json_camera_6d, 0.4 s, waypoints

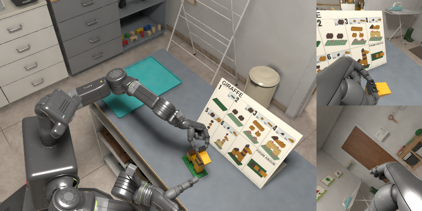R 118 250 782, 97 -22 12, 24 65 -72, 96, tips 15 -12 123, 21 106 124, 4 106 125, -13 107 122, -28 104 102. L 175 169 1177, 27 95 13, -90 30 -30, 15, tips 16 -26 124, 16 -67 125, 7 -45 62, -10 -43 56, -22 -42 51. Base. Camera 1174, 0 -66 -75
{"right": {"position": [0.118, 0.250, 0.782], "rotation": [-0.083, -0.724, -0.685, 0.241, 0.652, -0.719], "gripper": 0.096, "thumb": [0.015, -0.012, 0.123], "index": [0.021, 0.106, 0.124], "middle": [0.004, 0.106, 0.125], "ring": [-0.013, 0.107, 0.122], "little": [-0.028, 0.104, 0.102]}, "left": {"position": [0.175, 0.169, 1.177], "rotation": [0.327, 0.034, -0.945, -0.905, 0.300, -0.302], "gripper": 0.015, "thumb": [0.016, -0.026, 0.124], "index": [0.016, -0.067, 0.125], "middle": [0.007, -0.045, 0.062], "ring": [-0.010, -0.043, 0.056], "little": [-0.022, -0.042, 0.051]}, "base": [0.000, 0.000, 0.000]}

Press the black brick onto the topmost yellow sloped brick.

{"right": {"position": [0.119, 0.250, 0.782], "rotation": [-0.084, -0.725, -0.684, 0.241, 0.651, -0.720], "gripper": 0.096, "thumb": [0.015, -0.012, 0.123], "index": [0.021, 0.106, 0.124], "middle": [0.004, 0.106, 0.125], "ring": [-0.013, 0.107, 0.122], "little": [-0.028, 0.104, 0.102]}, "left": {"position": [0.174, 0.168, 1.178], "rotation": [0.318, -0.008, -0.948, -0.905, 0.295, -0.306], "gripper": 0.000, "thumb": [0.016, -0.038, 0.121], "index": [0.017, -0.055, 0.122], "middle": [0.007, -0.045, 0.062], "ring": [-0.010, -0.043, 0.056], "little": [-0.021, -0.042, 0.051]}, "base": [0.000, 0.000, 0.000]}
